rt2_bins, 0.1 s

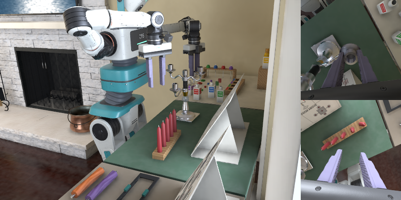R 340 -241 1080, 0 0 -100, -57 -82 0, 44. L 341 239 1003, 0 0 -100, 41 91 0, 30. Base. Camera 857 -1291 1426, -44 83 -34, 89 45 -5

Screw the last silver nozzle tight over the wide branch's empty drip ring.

0 128 128 128 128 128 128 168 128 128 128 128 128 128 164 128 128 128
